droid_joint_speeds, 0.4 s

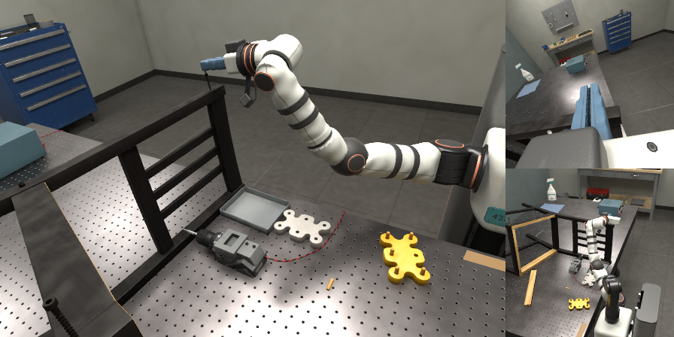R joints 104 47 50 -50 -72 17, 260 -700 391, -3 -98 -17, -100 3 -3, 3. Torso joints 515. Camera 876 -182 627, -68 -47 -56, -51 86 -10

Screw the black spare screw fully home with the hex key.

[0.03, -0.04, -0.14, -0.23, 0.03, 0.15, 0.98, 0.000]
